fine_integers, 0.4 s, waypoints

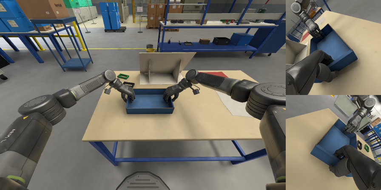R 574 -190 27, -1 0 -100, -1 100 0, 10, tips 15 35 123, 22 61 125, 4 61 124, -13 61 122, -29 61 110. L 575 98 28, -1 0 -100, 1 100 0, 10, tips 16 -31 124, 21 -57 125, 4 -57 125, -11 -57 121, -27 -56 110. Base. Head 0 39. Camera 125 0 531, 71 0 -70, 0 -100 0
57385,-19002,2663,229,-31354,-54,1037,1475,3549,12333,2168,6088,12528,384,6084,12394,-1295,6103,12151,-2916,6112,10983,57459,9818,2773,-137,-31328,-33,1030,1646,-3134,12447,2122,-5670,12495,370,-5657,12520,-1137,-5690,12120,-2651,-5608,10951,0,0,0,1,6816

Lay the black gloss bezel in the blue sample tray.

57463,-19002,2652,100,-31359,-97,1890,1468,2925,12431,2072,6377,12521,384,6296,12487,-1295,6503,12152,-2812,6796,10885,57426,9903,2755,54,-31345,-135,2134,1520,-2852,12448,2118,-6488,12518,369,-6478,12540,-1237,-6490,12120,-2741,-6775,10954,-8,12,0,6,6814
